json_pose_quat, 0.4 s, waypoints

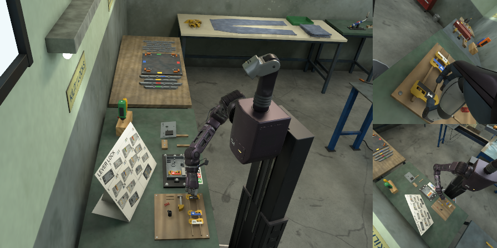R 214 -154 36, 1 0 -100, 26 97 0, 21, tips 14 16 91, 14 63 91, 6 37 62, -8 34 56, -18 32 50. Base. Camera 721 871 1270, -32 -75 -58, -94 34 7
{"arm": {"position": [0.214, -0.154, 0.036], "rotation": [0.006, 0.131, 0.991, 0.001], "gripper": 0.021, "thumb": [0.014, 0.016, 0.091], "index": [0.014, 0.063, 0.091], "middle": [0.006, 0.037, 0.062], "ring": [-0.008, 0.034, 0.056], "little": [-0.018, 0.032, 0.050]}, "base": [0.000, 0.000, 0.000]}

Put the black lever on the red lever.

{"arm": {"position": [0.214, -0.152, 0.005], "rotation": [0.000, 0.132, 0.991, 0.002], "thumb": [0.014, 0.016, 0.090], "index": [0.013, 0.063, 0.091]}}
